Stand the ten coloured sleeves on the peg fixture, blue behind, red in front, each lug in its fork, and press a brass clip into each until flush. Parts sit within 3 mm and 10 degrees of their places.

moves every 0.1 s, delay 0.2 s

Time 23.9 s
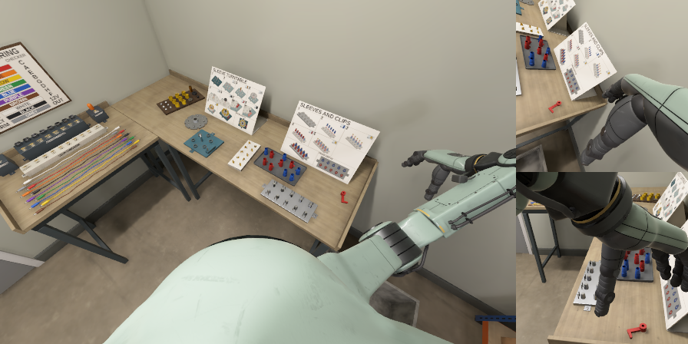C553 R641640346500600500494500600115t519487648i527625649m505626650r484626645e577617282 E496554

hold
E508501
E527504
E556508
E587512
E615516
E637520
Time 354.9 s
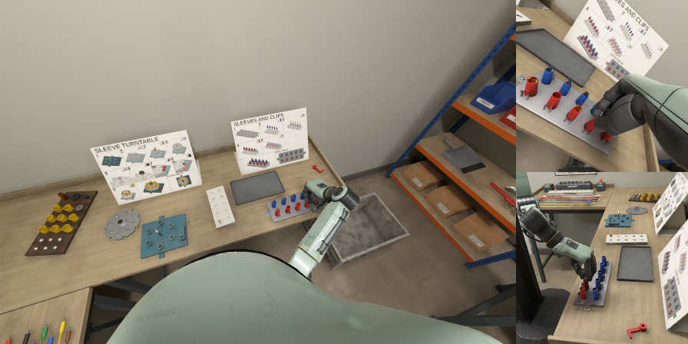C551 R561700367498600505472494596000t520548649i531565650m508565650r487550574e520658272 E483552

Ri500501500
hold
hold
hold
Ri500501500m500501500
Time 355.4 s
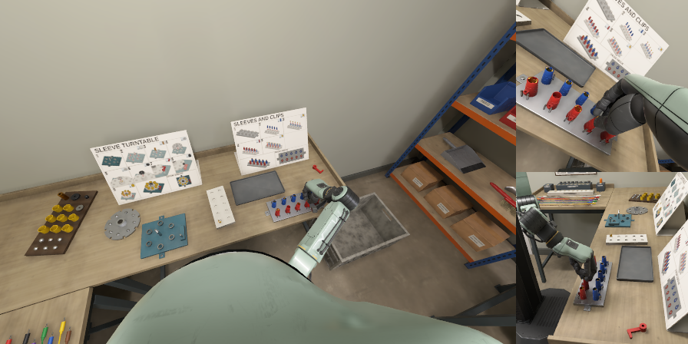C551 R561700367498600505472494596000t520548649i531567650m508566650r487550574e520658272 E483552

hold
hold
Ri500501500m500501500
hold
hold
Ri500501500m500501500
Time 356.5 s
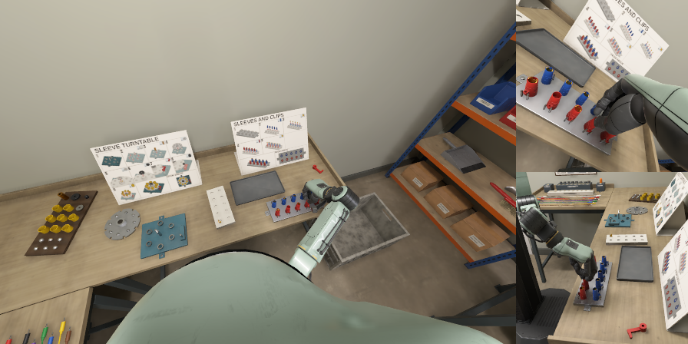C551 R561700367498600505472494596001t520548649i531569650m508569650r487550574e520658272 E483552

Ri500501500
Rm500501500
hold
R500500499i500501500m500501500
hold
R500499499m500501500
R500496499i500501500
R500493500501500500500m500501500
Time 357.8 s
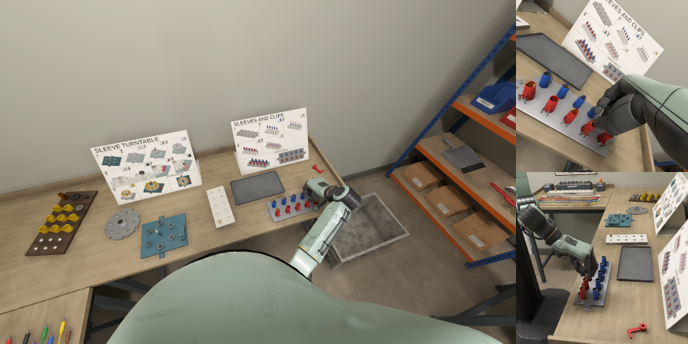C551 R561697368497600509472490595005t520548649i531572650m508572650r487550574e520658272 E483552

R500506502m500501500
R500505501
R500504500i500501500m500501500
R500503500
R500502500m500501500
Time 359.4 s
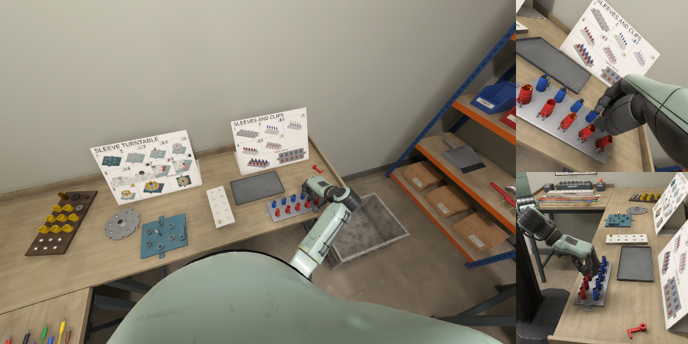C551 R559695369496599513469486594009t520548649i531576650m508576650r487550574e520658271 E483552

R453498491498479500500
R463500493498483500500
R475501495499488501500
R487501497500493501500
hold
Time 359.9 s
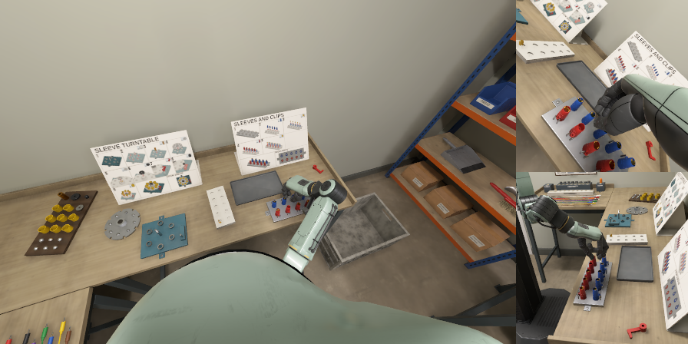C551 R537693365494599508439490579009t520548649i531576650m508577651r487550574e516659271 E483552

hold
hold
Rt500496500m500499500r500499502
Rt500495500i500499500r500499504
Rt500492500i500503500m500502500r500499504
Rt500490500i500506500m500506499r500500503
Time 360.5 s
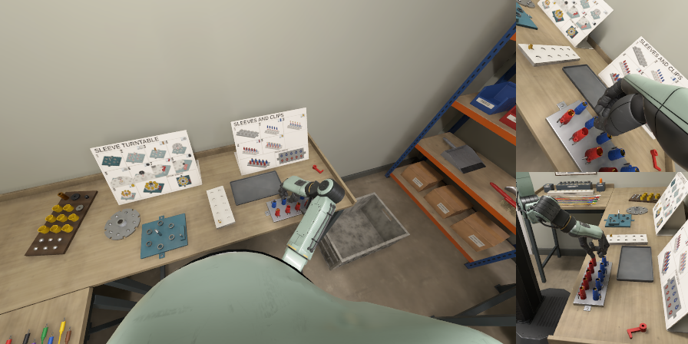C551 R535693365493599508436489576011t520546649i531576650m508576650r487549576e515659271 E483552

Rt500489500i500510500m500509499
Rt500488500i500511500m500511500r500500501
Rt500488500i500511500m500511500
Rt500489500i500511500m500511500
Rt500489500i500511500m500511500
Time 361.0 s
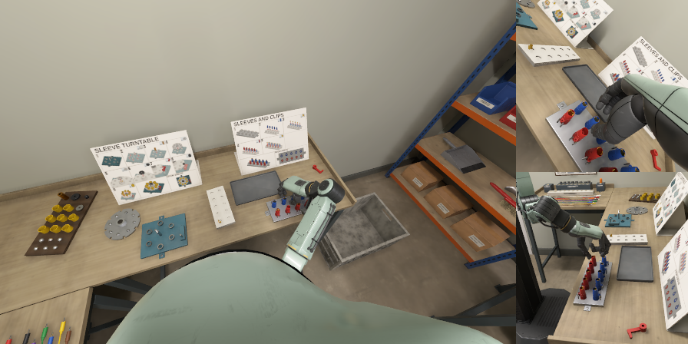C551 R535693365493599508436489576037t520531649i531587650m508587650r487549579e515659271 E483552

Rt500489500i500511500m500511500
Rt500488500i500511500m500511500
Rt500488500i500511500m500511500
Rt500504500i500499500m500498500
R493500499499497500500t500512500i500492500m500491500
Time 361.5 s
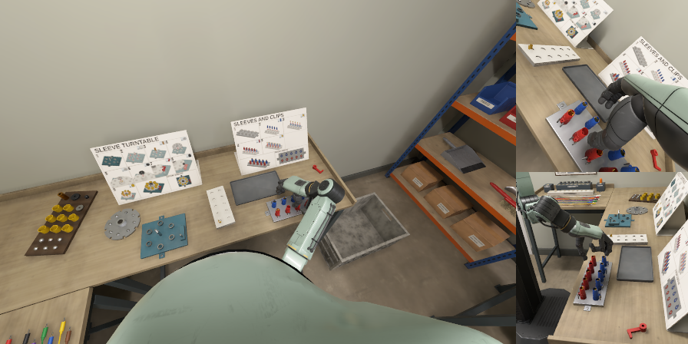C551 R535693365493599508436489576072t520513649i531604650m509605650r487548580e515659271 E483552

R483499499499494500500i500490500m500488500
R470499498499489499500t500510500i500491500m500490500
R458499496499483499500t500509500i500491500m500490500
R447498495499479499500t500508500i500490500m500489500
R439498494499477499500t500509500i500489500m500489500
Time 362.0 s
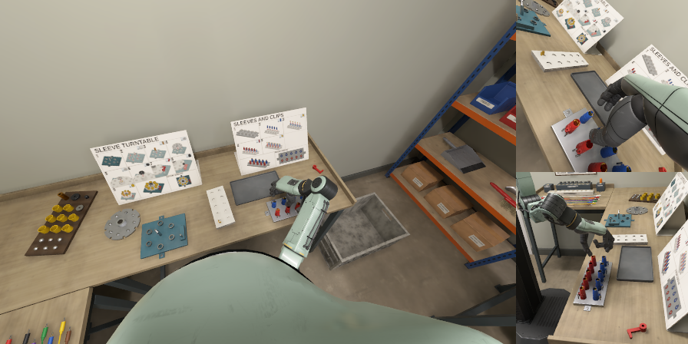C551 R525693364493600506426491567051t520524649i531596650m508594650r487548580e513659272 E483552

R436498492500475499500t500509500i500489500m500489500
R436498491501474499500t500503500i500489500m500489500
R437499490501474500500t500504500m500494500
R437500489502474500500t500503500i499493500m500495500
R437504487502473500500t500503499i499497499m500499499r500500499
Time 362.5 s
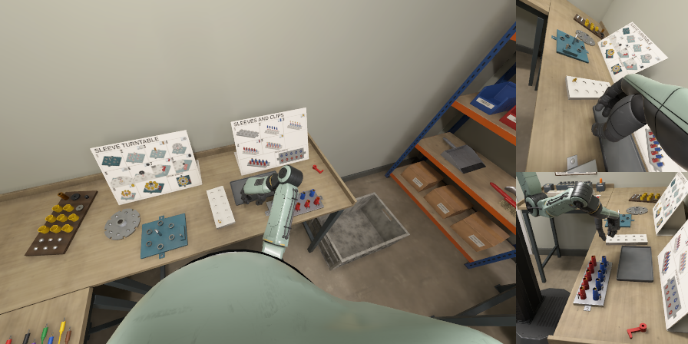C551 R492691360495600503404494527023t520535649i531579651m509577650r487548580e505660274 E483552

R438508484501472500500t500501500i500497500m500499500r500500501
R447515483500472498500t500501500i500499500m500499500r500500501
R460522482498474496500
R476523487497483497500
R490520493498492499500r500500499
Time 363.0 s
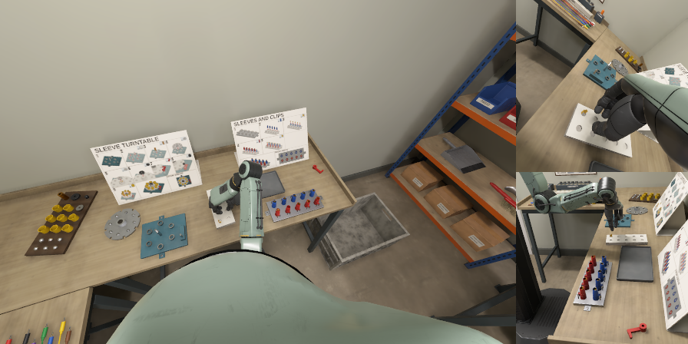C551 R460697352498600502403498476016t520538649i531574650m508574650r487548580e496659279 E483552

R498512497499497500500
R500504499500499500500
hold
R500500500
hold
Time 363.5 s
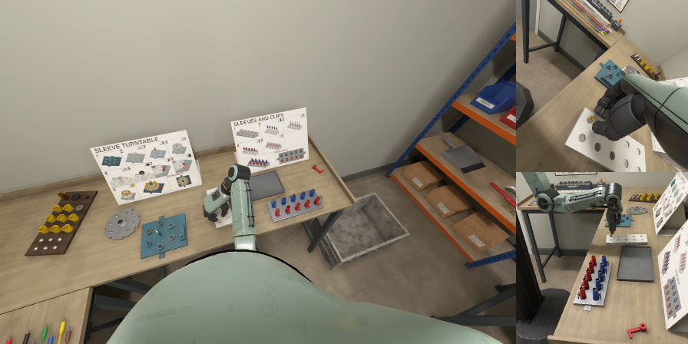C551 R456704348500600500407500464016t520539649i531574650m508573650r487548579e492658280 E483552

R499505496
R498511492
R498515493
R499515496
R500510499
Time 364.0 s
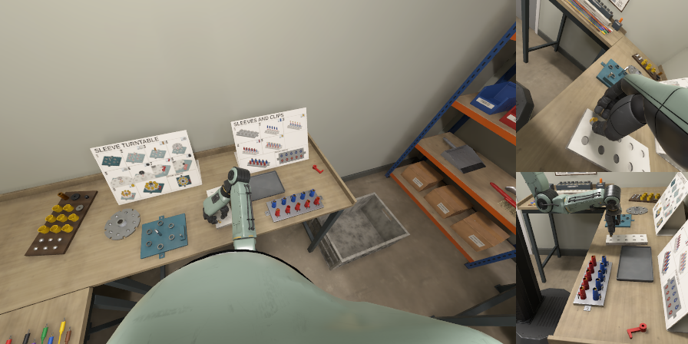C551 R455707346500600500407500464016t520539649i531574650m508573650r487548579e492659278 E483552

hold
hold
hold
Rt499503500i500496500m500497500
Rt499505500i500494500m500495500
Rt500506500i500493500m500495500
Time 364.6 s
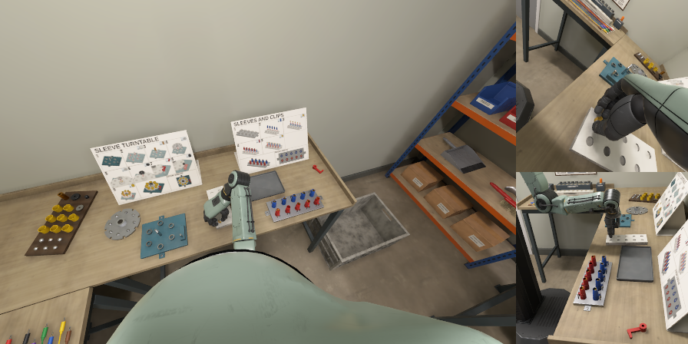C551 R455710346500600500407500464015t520539649i531573650m508573650r487548579e492659277 E483552

R500500500t500506500i500493500m500495500
Rt500505500i500493500m500495500
Rt500505500i500495499m500494500
Rt500503499m500498499
Rt500504498i499498498r500500497
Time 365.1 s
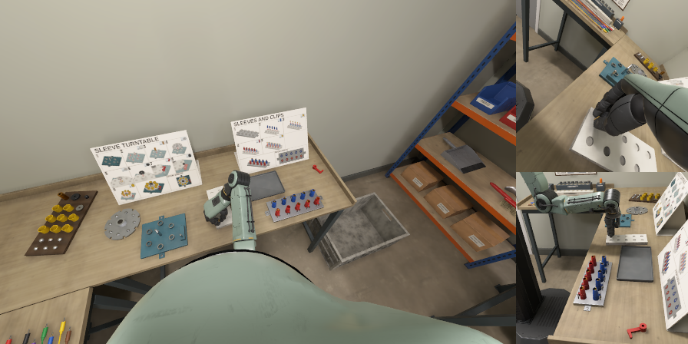C551 R455710346500600500407500464000t519546649i531563651m509565650r487548579e492659277 E483552

Rr500500496
R500500500500501500500
R500500500500506500500t501503499i500498500r500501497
R500499500500511500500
R500499500500515500500
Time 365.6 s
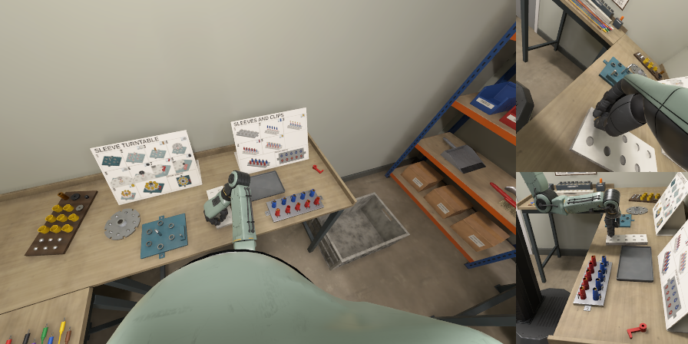C551 R455710346500600500406500466000t519547648i531563650m509565650r487549576e492659277 E483552

R500500500500515500500
R500500500501509500500
R500500500501503500500
hold
hold
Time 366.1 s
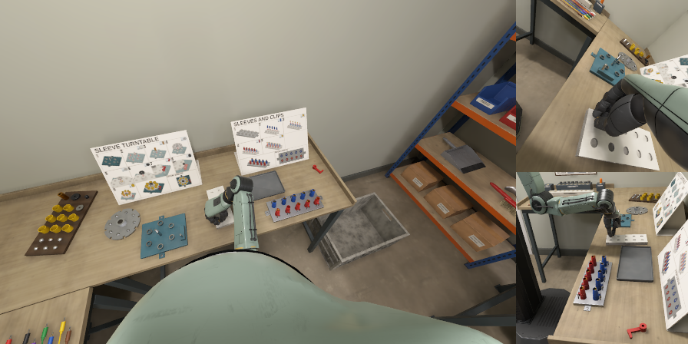C551 R455710346500600500401500487000t519547648i531563650m509565650r487550574e494661271 E483552

Rr500500499
R500500499t500501500i500499500r500500499
Rt500499500i500501500m500501500r500500501
Rr500500501
Rt500499500i500502500m500502500
Rt500499500
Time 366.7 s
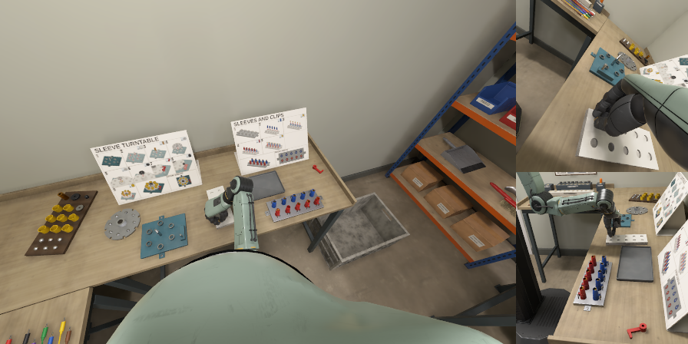C551 R455710346500600500401500487000t519547649i531563651m509565650r487549573e494661270 E483552

Rt500497500i500503500m500503500
Rt500493500i500508500m500506500r500500501
Ri500509500m500506500r500499503
Rr500499504
Rr500499504
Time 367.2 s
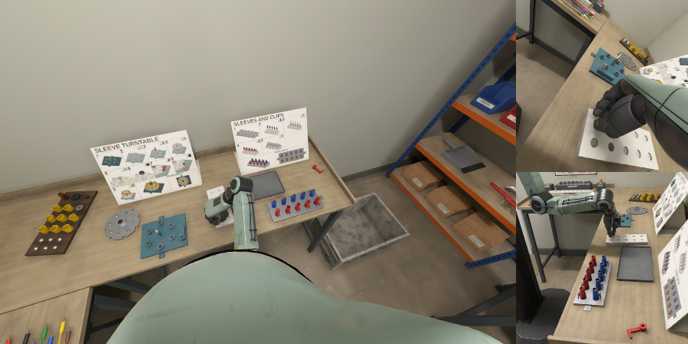C551 R455710346500600500401500487006t519543648i531567650m509569650r487550574e494661270 E483552

Ri500500499
hold
hold
hold
R500500500500494500500
R500500500499488500500
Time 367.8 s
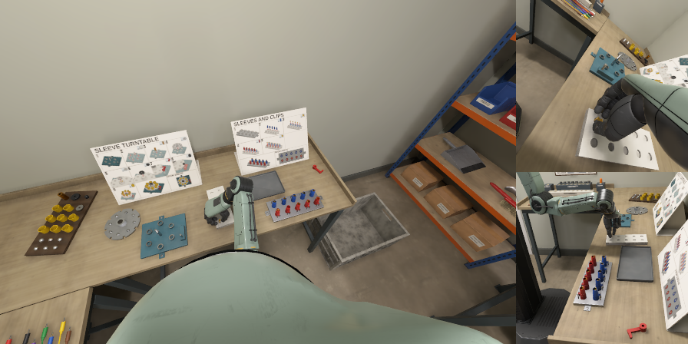C551 R455710346500600500401500487015t519539648i531573649m509573650r487548579e494661270 E483552

R500500500499485500500
R500500500499485500500
R500500500500491500500
R500500500
hold
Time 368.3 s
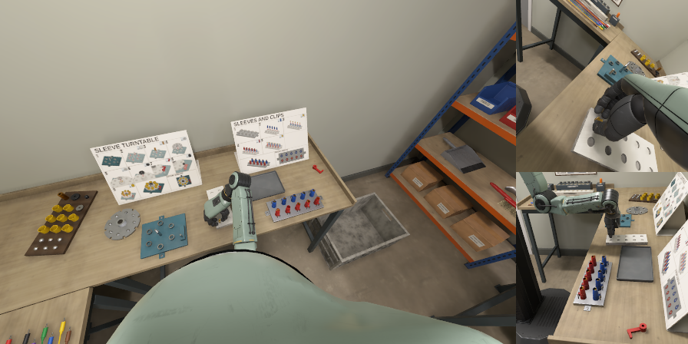C551 R455710346500600499406500466015t519539648i531573649m509573650r487548579e492659276 E483552

hold
Rt500501500m500499500
Rt500505500i500497500m500495500
hold
Rt500504500i500496500m500495500
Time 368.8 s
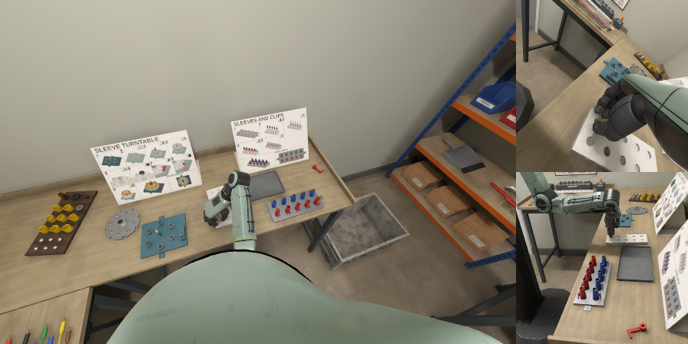C551 R455710346500600500407500464015t519539649i531573649m509573650r487548579e492659277 E483552

Rt500504500i500496500m500495500
Rt500504500i500496500m500495500
Rt500504500i499496500m500495500
Rt500499500i499496500m499499500
Ri500496501
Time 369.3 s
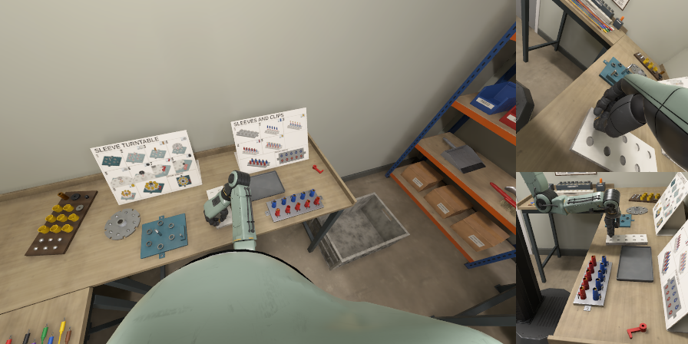C551 R455710346500600500407500464002t519545649i531568650m509566650r487548579e492659277 E483552

Rt500502499i500501500m500498499
Rt500506499i500500499m500497499r500500498
Rm500497499r500500497
Rt500504499r500500496
Rm500497499
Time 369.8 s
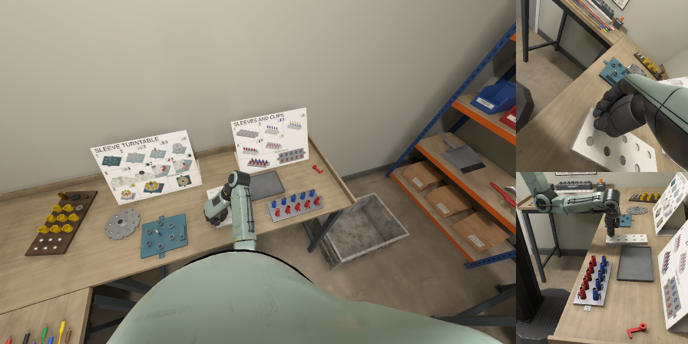C551 R455710346500600500407500464000t520546648i531565650m508564650r487548579e492659277 E483552

Rr500501497
hold
hold
hold
R500491500
R501481501500501500500
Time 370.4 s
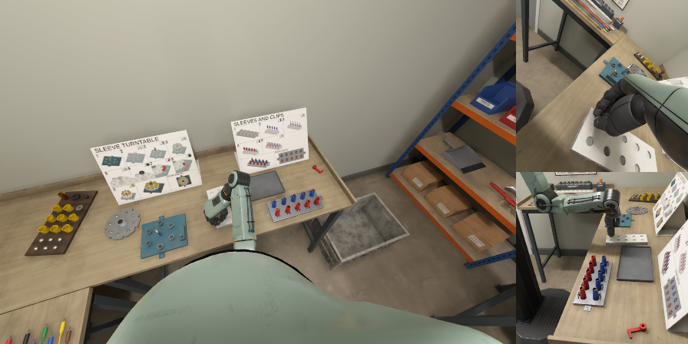C551 R455710346500600500407500464000t520547648i531565649m508563650r487549574e492659277 E483552

R507471505502506502500
R515464509504514503500
R530464513504523501500
R543469515504531500500
R553479514504536498500
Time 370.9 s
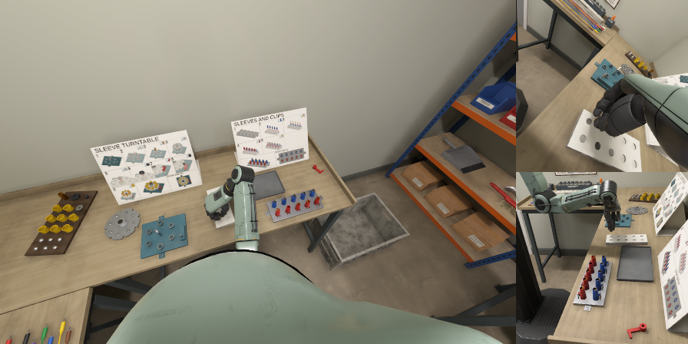C551 R459698348498600503403499474000t520547648i531565649m508563650r487549574e494660276 E483552

R558489512503538496500
R560496511504539496500
R560501509505538496500
R561504507506536495500
R561505506507535494500
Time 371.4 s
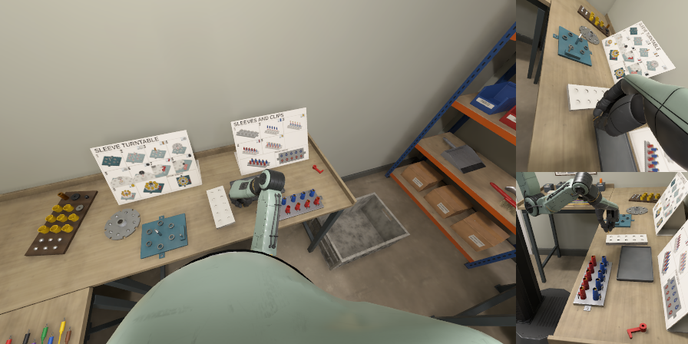C551 R487688356505599509408501540000t520547648i531565649m508563650r487549574e500663265 E483552

R561507505508533493500
R560508503509530492500
R553510501509526491500
R544512500508520492500
R528514500506512494500
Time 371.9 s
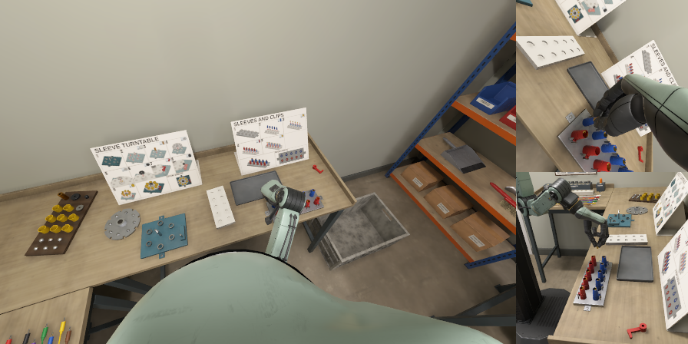C551 R521691359522597513450499586000t520547648i531565649m508563650r487549574e499664252 E483552

R513515500503505496500
R504510500501502497500
hold
hold
hold
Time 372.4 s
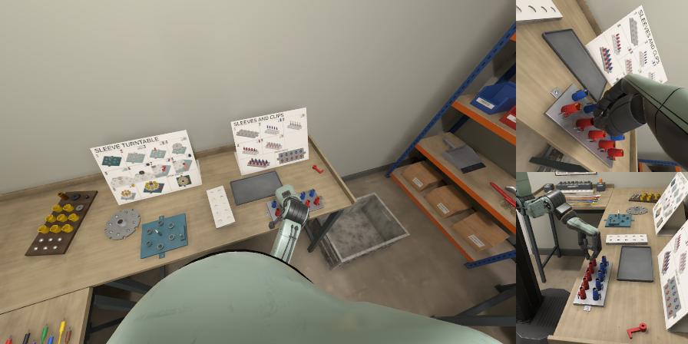C551 R535697359532593516468495595000t520547648i531565649m508563650r487549574e497665246 E483552

R500500499503505500500
R501500499504509501500t500502499
R500502499503507501500
R500504499r500500501
R500505500i500501500
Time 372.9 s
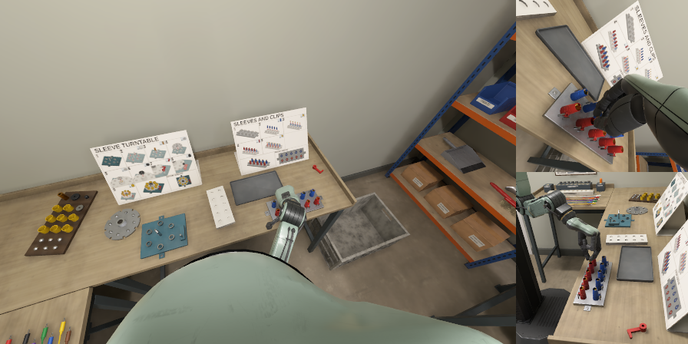C551 R535697359534593516475492597000t520547648i531565649m508563650r487549574e496665244 E483552

R500504501
R498502501
R497501500499500501500t500502500
R500500501498500507500i500499500
R504499502496500514500
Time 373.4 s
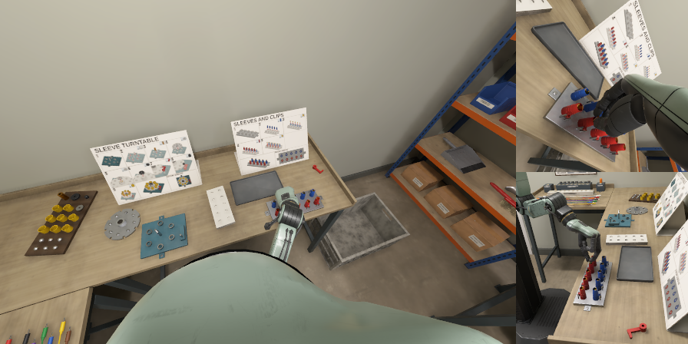C551 R534699359533593516477491597000t520547648i531566649m508563650r487549574e496665243 E483552

R507499502494500517500
R507500503494500517500
R506501502496500514500
R505501501497500510500
R503501500498500507500
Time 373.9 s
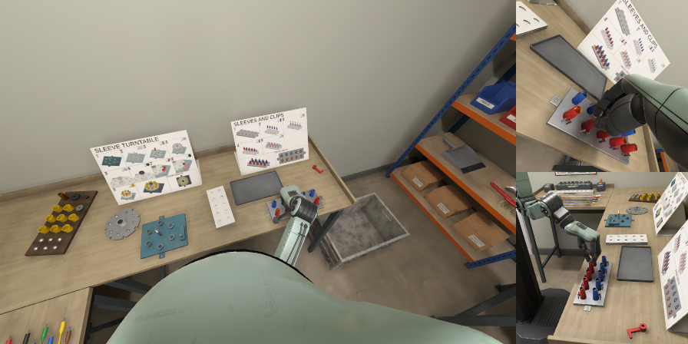C551 R535699359511599509479493598000t520547649i531565650m508563650r487549574e500664252 E483552

R503501500498500505500
hold
hold
hold
hold
